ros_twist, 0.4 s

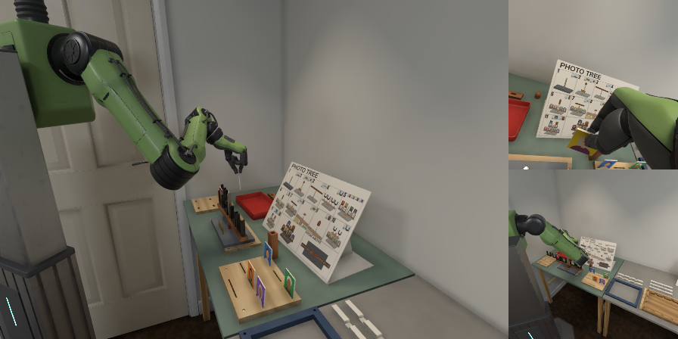R 392 -388 289, 14 -3 -99, 37 -92 8, 0, tips 15 39 124, 17 52 125, 7 44 70, -10 38 60. Base. Camera -438 -819 558, 88 39 -28, 40 -92 -3

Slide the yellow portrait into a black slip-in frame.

twist: {linear: {x: 0.001, y: 0.002, z: -0.001}, angular: {x: 0.00, y: 0.00, z: 0.00}}
gripper: {position: 0.000}
thumb: {thumb_x: 0.000, thumb_y: 0.000, thumb_z: 0.000}
index: {index_x: 0.000, index_y: 0.000, index_z: 0.000}
middle: {middle_x: 0.000, middle_y: 0.000, middle_z: 0.000}
ring: {ring_x: 0.000, ring_y: 0.000, ring_z: 0.000}
cmd_vel: {linear: {x: 0.000, y: 0.000}, angular: {z: 0.462}}
